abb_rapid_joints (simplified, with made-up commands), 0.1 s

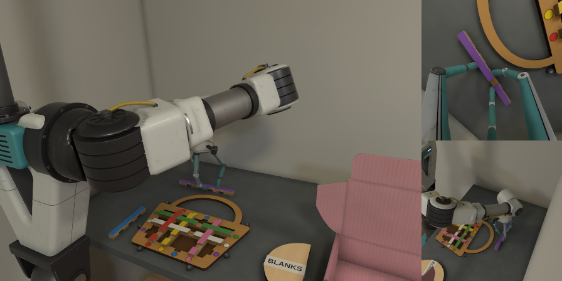R joints 98 26 -113 83 -82 70 115, 562 -54 15, 0 0 -100, -48 88 0, 50, tips 0 -44 199, 5 3 199, -38 23 199. Torso joints 358. Camera -295 -553 583, 82 44 -37, 46 -89 -5
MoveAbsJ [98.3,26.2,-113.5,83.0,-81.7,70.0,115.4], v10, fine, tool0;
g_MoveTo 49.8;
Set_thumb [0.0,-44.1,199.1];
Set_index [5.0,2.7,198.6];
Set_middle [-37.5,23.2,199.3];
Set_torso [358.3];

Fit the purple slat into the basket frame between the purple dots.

MoveAbsJ [98.7,26.2,-113.5,83.2,-81.5,70.5,115.0], v20, fine, tool0;
g_MoveTo 34.9;
Set_thumb [0.0,-41.9,198.8];
Set_index [-3.2,-1.8,195.8];
Set_middle [-32.5,23.9,198.7];
